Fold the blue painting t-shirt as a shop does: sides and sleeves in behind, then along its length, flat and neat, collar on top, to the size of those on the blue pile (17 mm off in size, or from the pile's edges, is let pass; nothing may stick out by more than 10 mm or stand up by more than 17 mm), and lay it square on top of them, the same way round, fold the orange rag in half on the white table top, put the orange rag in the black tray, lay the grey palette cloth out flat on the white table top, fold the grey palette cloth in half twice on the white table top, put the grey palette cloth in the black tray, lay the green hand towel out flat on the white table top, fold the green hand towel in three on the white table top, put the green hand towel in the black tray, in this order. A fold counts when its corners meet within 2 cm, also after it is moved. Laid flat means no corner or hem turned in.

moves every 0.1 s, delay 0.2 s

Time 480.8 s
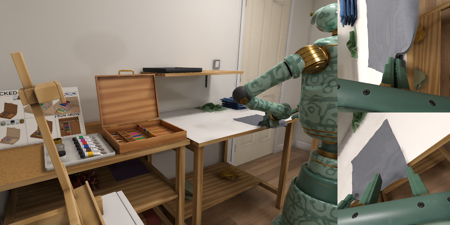C513 R708583591441555559580549534050e791527604 L654588572490554583506584446003e594534507

hold
hold
R500500500
R500500500499501500525
R500502500496504504500
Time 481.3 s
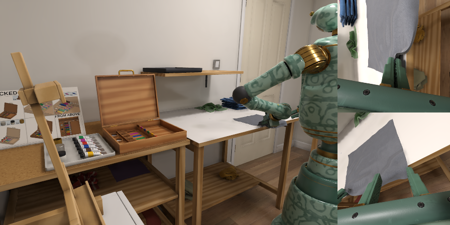C513 R707583591441554560581540543050e789528604 L654589572490554583506584446003e594534507

R500504500492508509500
R501505500490509511500
R501506500489509511500
R500506500489509511500
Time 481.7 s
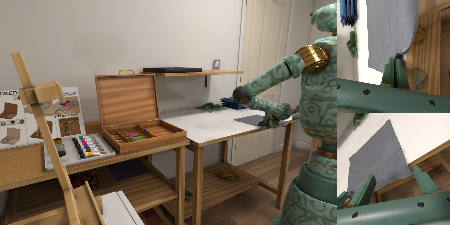C513 R707584591442554560581547536075e790529604 L654589572490554583506584446003e594534507

R500505499489509511500
R500505500490509511500e502503498
R501505500490509510500e501502498
R500505500489509510500
